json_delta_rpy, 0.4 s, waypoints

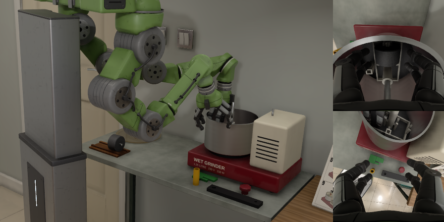R 471 -130 247, 41 7 -91, 59 -78 20, 83, tips 18 -50 147, 18 49 147, -18 50 147, -18 -50 147. L 626 1 180, -1 3 -100, 95 30 0, 84, tips 19 50 146, 18 -51 147, -18 -50 147, -18 49 147. Base. Camera -639 -1288 784, 58 76 -30, 80 -60 3

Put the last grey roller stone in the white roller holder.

{"right": {"position": {"x": -0.3, "y": 0.1, "z": 0.2}, "rotation": {"roll": -0.1, "pitch": 0.0, "yaw": 0.0}, "thumb": {"thumb_x": 0.0, "thumb_y": -0.2, "thumb_z": 0.0}, "index": {"index_x": 0.0, "index_y": -0.3, "index_z": -0.4}, "middle": {"middle_x": 0.0, "middle_y": 0.5, "middle_z": -0.1}, "ring": {"ring_x": 0.0, "ring_y": -0.4, "ring_z": 0.0}}, "left": {"position": {"x": -1.7, "y": 5.7, "z": 68.1}, "rotation": {"roll": 0.0, "pitch": 0.1, "yaw": 0.0}, "thumb": {"thumb_x": 0.0, "thumb_y": 1.2, "thumb_z": -0.1}, "index": {"index_x": 0.0, "index_y": -0.2, "index_z": 0.0}, "middle": {"middle_x": 0.0, "middle_y": 0.6, "middle_z": -0.1}, "ring": {"ring_x": 0.0, "ring_y": 1.5, "ring_z": -0.1}}}
